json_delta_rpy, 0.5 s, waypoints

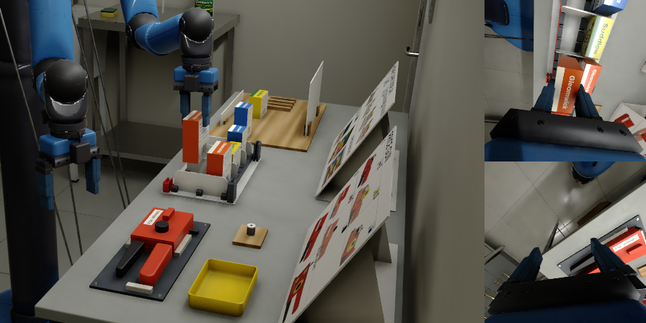R 281 -558 125, 0 -1 -100, 48 88 0, 94. L 423 -178 171, 4 -5 -100, 100 -3 4, 39. Base. Camera 805 -1631 683, -17 91 -38, 98 20 6

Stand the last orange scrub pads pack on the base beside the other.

{"right": {"position": {"x": 0.0, "y": 0.7, "z": 0.4}}, "left": {"position": {"x": 2.6, "y": -3.1, "z": -10.0}, "rotation": {"roll": 2.4, "pitch": 2.6, "yaw": 0.1}, "grip": 0.39}}
